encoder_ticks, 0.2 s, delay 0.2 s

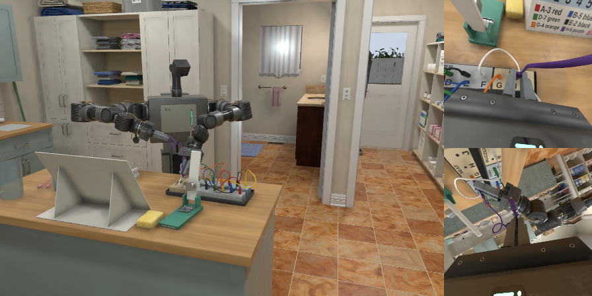R joints 101 47 -96 99 -21 30 -79, 593 -105 256, 14 92 -37, -94 24 24, 3. L joints 98 12 -101 84 -44 -15 120, 682 -38 108, 53 -45 -72, -64 -77 1, 10. Torso joints 719. Base. Camera 2258 -195 631, -95 20 -25, 21 98 0
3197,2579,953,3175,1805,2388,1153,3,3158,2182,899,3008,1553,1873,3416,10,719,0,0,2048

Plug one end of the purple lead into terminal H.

3172,2586,942,3176,1817,2385,1127,5,3126,2169,882,2979,1587,1861,3390,0,719,0,0,2048
